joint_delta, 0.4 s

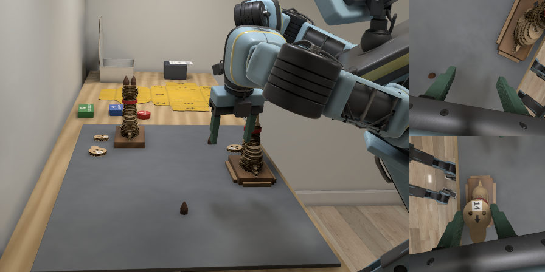R joints 142 28 -86 106 -58 83 -40, 415 -29 216, -16 27 -95, 86 50 0, 45. L joints 150 50 -103 124 -74 73 12, 443 158 161, 13 -23 -96, -86 -50 0, 70. Torso joints 329. Base. Camera 272 1290 515, 19 -94 -30, -98 -21 4

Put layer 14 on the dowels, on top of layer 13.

R490503494509488491502491 B500500500
